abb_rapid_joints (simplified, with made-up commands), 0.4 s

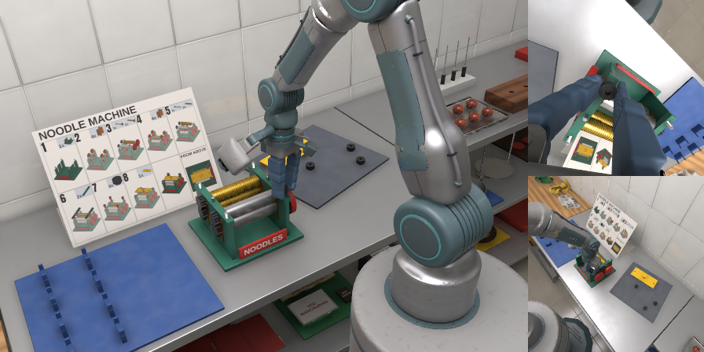R joints 4 19 125 7 37 -17, 450 -11 144, -1 8 -100, -12 99 8, 23. Torso joints 233. Base. Camera -326 705 928, 62 -54 -57, -68 -73 -5
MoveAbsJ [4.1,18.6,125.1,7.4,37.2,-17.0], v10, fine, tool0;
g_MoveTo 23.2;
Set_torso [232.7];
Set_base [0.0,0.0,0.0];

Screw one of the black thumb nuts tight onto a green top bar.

MoveAbsJ [3.9,17.6,126.8,6.8,32.1,36.5], v30, fine, tool0;
g_MoveTo 0.0;
Set_base [0.0,0.1,0.0];
